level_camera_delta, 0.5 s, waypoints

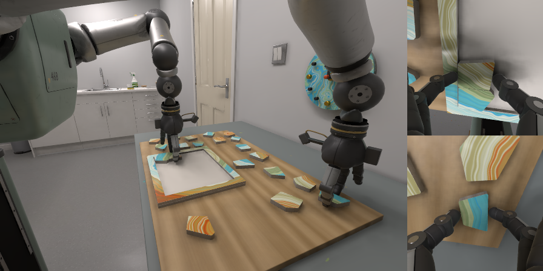R 295 272 364, 0 100 1, 79 -1 61, 38, tips 0 -29 145, 23 98 133, 0 26 147, -23 98 133. L -114 260 601, -4 99 10, 36 11 -93, 47, tips 0 33 145, 23 -91 138, 0 -31 147, -23 -91 138. Base. Camera 305, -1 31 95, 100 2 0

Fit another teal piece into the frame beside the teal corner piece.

R500496500500500500480t500504500i500502498m500492498r500502498 L500483503499499500510t500505500i500489492m500495500r500489492 B500500500
